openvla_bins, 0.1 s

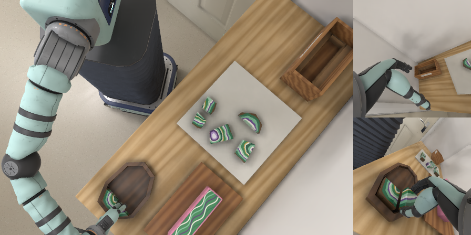R -211 324 933, 1 14 99, 73 -68 9, 44, tips 13 11 104, 18 67 105, 3 68 105. L 215 -320 592, 0 14 99, -98 -21 3, 81, tips 13 10 103, 18 -89 104, 3 -90 105. Base. Camera 1041, -1 -14 -99

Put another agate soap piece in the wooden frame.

128 128 130 128 128 128 91 128 128 128 128 128 128 128 128 128 128 128 128 128 128 128 255 128 128 128 128 128 128 128 128 128 128 128 128
